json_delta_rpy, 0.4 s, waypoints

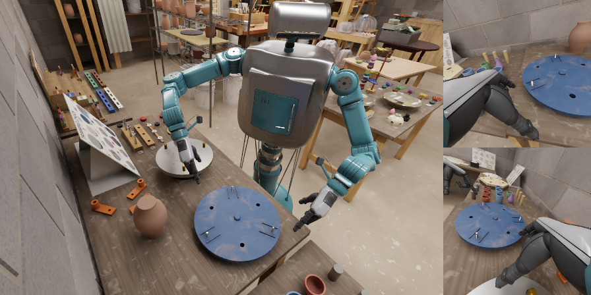R 549 -138 116, -21 34 -91, 85 52 0, 72, tips 15 -12 123, 15 106 124, 6 43 75. L 523 247 79, 3 -49 -87, -100 -9 1, 72, tips 15 12 123, 16 -106 124, 6 -44 74. Base. Camera 1059 223 706, -70 -37 -61, -48 87 3

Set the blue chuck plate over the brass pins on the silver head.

{"right": {"position": {"x": 59.6, "y": 29.6, "z": -29.1}, "rotation": {"roll": 6.5, "pitch": 3.5, "yaw": -14.5}, "thumb": {"thumb_x": -0.2, "thumb_y": -0.2, "thumb_z": 0.3}, "index": {"index_x": -0.3, "index_y": 0.3, "index_z": -0.1}, "middle": {"middle_x": -0.3, "middle_y": 0.1, "middle_z": -0.3}}, "left": {"position": {"x": 49.8, "y": -18.4, "z": -14.6}, "rotation": {"roll": -5.0, "pitch": -0.9, "yaw": 4.9}, "thumb": {"thumb_x": 0.0, "thumb_y": -0.3, "thumb_z": 0.1}, "index": {"index_x": -0.1, "index_y": -0.1, "index_z": 0.2}, "middle": {"middle_x": 0.3, "middle_y": 0.1, "middle_z": 0.5}}}
